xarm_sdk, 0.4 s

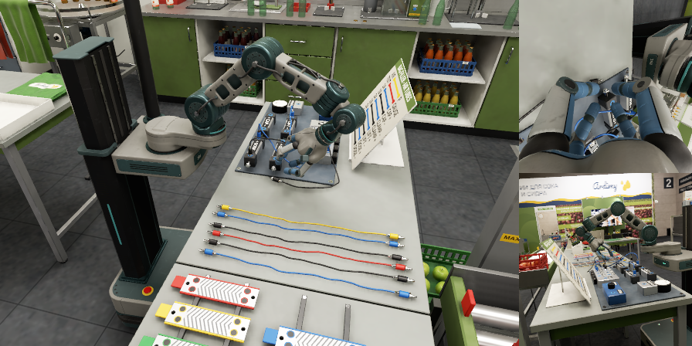R 494 -94 940, -64 21 -74, -30 82 49, 35, tips 0 -27 157, 27 0 158, 0 27 157, -27 0 158. Base. Camera 572 -1043 1584, -14 80 -59, 99 17 -1
arm.set_servo_cartesian([494.2, -93.8, 939.8, 146.6, -27.3, -143.1])
arm.set_gripper_position(185)
arm.move_thumb(0.0, -27.1, 157.3)
arm.move_index(27.5, 0.0, 157.7)
arm.move_middle(0.0, 26.8, 157.2)
arm.move_ring(-27.1, 0.0, 157.6)
base.move(0.0, 0.0, 0.0)

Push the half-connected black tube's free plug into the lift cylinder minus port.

arm.set_servo_cartesian([466.1, -88.1, 905.9, 138.9, -33.3, -144.1])
arm.move_thumb(0.0, -26.4, 156.9)
arm.move_index(27.4, 0.0, 157.8)
arm.move_middle(0.0, 26.7, 157.3)
arm.move_ring(-26.8, 0.0, 157.1)
